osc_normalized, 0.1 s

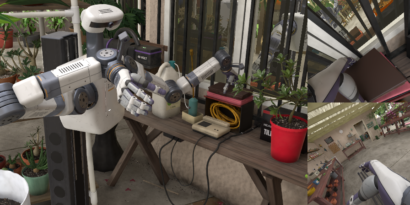R 453 -407 547, 94 2 -35, 4 -100 7, 96, tips 15 -12 123, 21 106 124, 4 106 125, -13 107 122, -28 104 102. L 483 732 215, -4 1 -100, -34 -94 0, 96, tips 15 21 118, 21 -118 117, 4 -117 119, -12 -117 116, -28 -106 101. Base. Camera 783 -1313 897, -32 88 -35, 94 35 2

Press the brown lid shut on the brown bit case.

[0.000, 0.000, 0.000, 0.000, 0.000, 0.000, -1.00, 0.000, 0.000, 0.000, 0.000, 0.000, 0.000, 0.000, 0.000, 0.000, 0.000, 0.000, 0.000, 0.000, 0.000, 0.000, 0.000, -0.001, 0.013, 0.000, 0.000, 0.000, -1.00, 0.000, 0.000, 0.000, 0.000, 0.000, 0.000, 0.000, 0.000, 0.000, 0.000, 0.000, 0.000, 0.000, 0.000, 0.000, 0.000, 0.000, 0.000]
